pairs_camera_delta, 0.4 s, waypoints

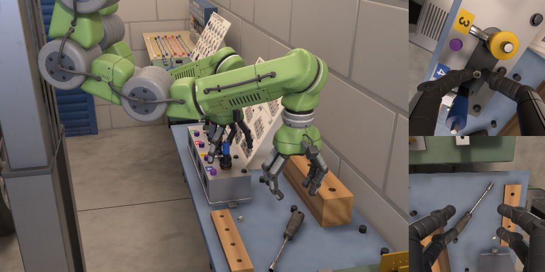R 189 110 935, 2 91 41, -98 9 -16, 55, tips 18 -36 146, 18 35 146, -18 36 146, -18 -36 146. L 65 40 1272, 2 91 41, 79 -26 55, 7, tips 18 11 147, 18 -11 147, -18 -74 147, -18 74 147. Base. Camera 682, -2 -91 -41

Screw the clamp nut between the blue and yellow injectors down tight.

R: position x=+0 y=+0 z=+0 rotation rx=-0.1 ry=+0.0 rz=+0.0 grip=+1 thumb thumb_x=+0 thumb_y=+0 thumb_z=+0 index index_x=+0 index_y=+0 index_z=+0 middle middle_x=+0 middle_y=+1 middle_z=+0 ring ring_x=+0 ring_y=+0 ring_z=+0 | L: position x=-15 y=+4 z=-2 rotation rx=+0.9 ry=+44.2 rz=+20.0 grip=-7 thumb thumb_x=-1 thumb_y=-8 thumb_z=-3 index index_x=+0 index_y=+10 index_z=-2 middle middle_x=+0 middle_y=+1 middle_z=+0 ring ring_x=+0 ring_y=-1 ring_z=+0 | base forward=-1 left=+1 turn_left=+0.0
